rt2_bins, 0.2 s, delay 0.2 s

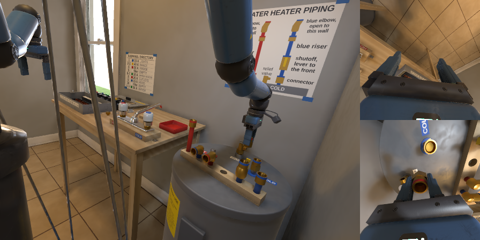R 494 -547 123, 0 -1 -100, -80 61 0, 38. L 475 430 289, 10 6 -99, 0 100 6, 94. Camera -224 -240 387, 96 3 -28, 7 -99 13

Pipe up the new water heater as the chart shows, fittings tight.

0 138 159 119 128 128 204 182 128 128 128 128 128 128 0
